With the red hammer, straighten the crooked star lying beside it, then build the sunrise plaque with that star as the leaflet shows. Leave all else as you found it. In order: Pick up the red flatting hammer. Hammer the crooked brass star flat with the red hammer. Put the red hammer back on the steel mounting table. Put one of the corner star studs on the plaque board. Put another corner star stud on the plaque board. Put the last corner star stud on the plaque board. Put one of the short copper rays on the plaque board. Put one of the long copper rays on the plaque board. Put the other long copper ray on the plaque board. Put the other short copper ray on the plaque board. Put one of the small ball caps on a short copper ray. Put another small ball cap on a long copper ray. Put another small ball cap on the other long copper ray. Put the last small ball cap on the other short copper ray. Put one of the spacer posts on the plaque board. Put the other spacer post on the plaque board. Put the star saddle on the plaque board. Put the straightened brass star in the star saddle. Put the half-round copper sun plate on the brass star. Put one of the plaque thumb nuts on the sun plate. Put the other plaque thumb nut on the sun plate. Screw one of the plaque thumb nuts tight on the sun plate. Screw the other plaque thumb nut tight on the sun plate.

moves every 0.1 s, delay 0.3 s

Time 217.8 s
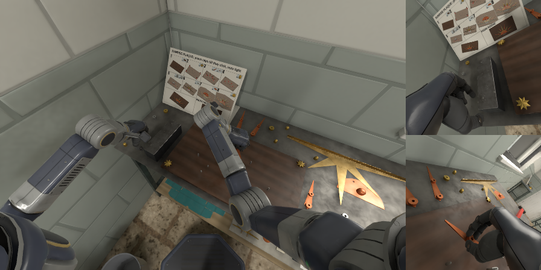C553 R526651347510599496599490497006t517538623i524557624m506560625r490543556l478542551e521617279 L438632338499600500484500401021t515478624i515428625m507457574r490460566l479461560e385604255 E500553

hold
hold
hold
hold
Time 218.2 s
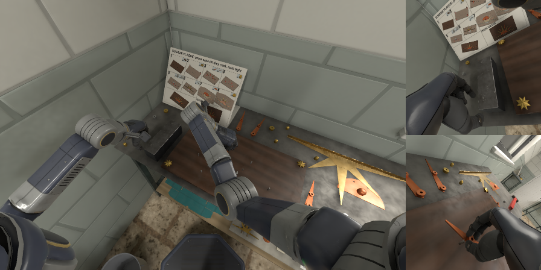C553 R520653348510599494599490489006t517537623i523557625m505559625r490543556l478542551e517614281 L438632338499600500484500401021t515478624i515428625m507457574r490460566l479461560e385603255 E500553

hold
R502499499
hold
hold
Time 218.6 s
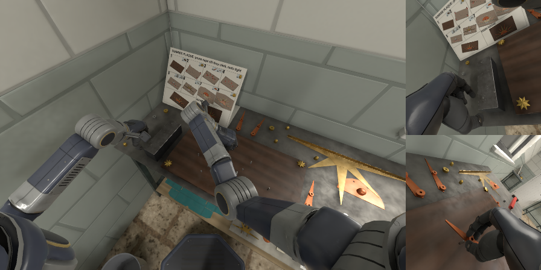C553 R520653348510599494599490489006t517537623i523557625m505559625r490543556l478542551e518614281 L438632338499600500484500401021t515478624i515428625m507457574r490460566l479461560e385603255 E500553

hold
R501500499500497502500
R502500500501494503500
R502500499501493504500
R502501499500494503500
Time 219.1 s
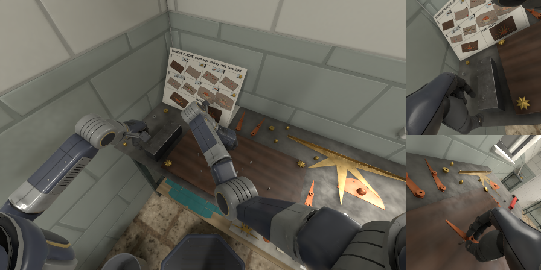C553 R520653348509599494599490490006t517537623i523557625m505559625r490543556l478542551e518615281 L438632338499600500484500401021t515478624i515428625m507457574r490460566l479461560e385603255 E500553

R501500500500496502500
hold
R501499499
hold
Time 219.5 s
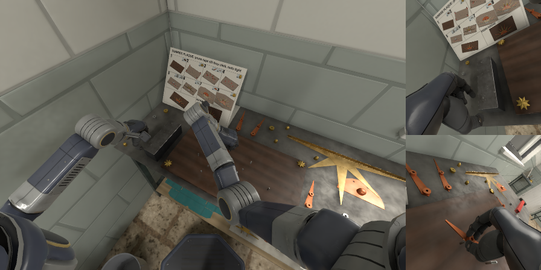C553 R521653348505600496600495499006t517537623i523557625m505559625r490543556l478542551e520617278 L438632338499600500484500401021t515478624i515428625m507457574r490460566l479461560e385603256 E500553

R501499498501500500500
R501500498504499499500
R500500497507497497500
R500501496510495496500
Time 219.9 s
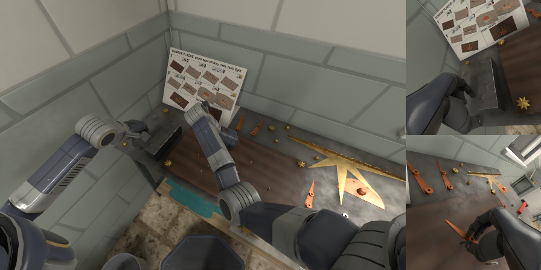C553 R521653348504600496600496500006t517537623i523557625m505559625r490543556l478542551e520617278 L438632338499600500484500401021t515478624i515428625m507457574r490460566l479461560e385603255 E500553

R500501497512495496500
R500501497511496497500
R501501497508497497500
R501500498504498498500
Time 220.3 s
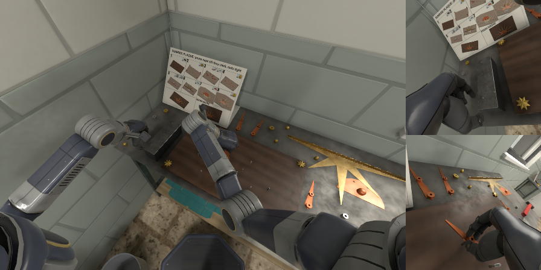C553 R520654348509599511599490505006t517537623i523557625m505559625r490543556l478542551e522622272 L438632338499600500484500401021t515478624i515428625m507457574r490460566l479461560e385603255 E500553

hold
hold
hold
R501500500497500503500t499515494i499494498m500489494
